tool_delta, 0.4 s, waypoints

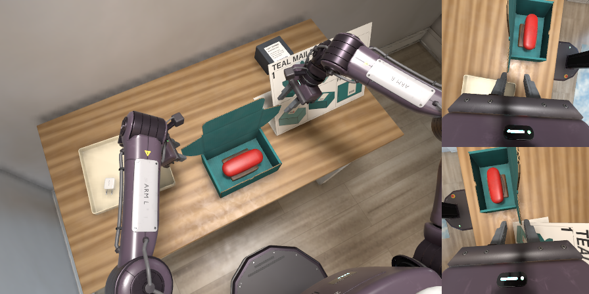R 207 783 470, -35 93 -10, -37 -5 93, 36. L -121 781 303, 33 93 17, 46 -1 -89, 36. Base. Camera 1025, 0 93 38, 100 0 0

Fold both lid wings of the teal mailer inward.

R515520499508498494500 L522477503500497502500 B500500500
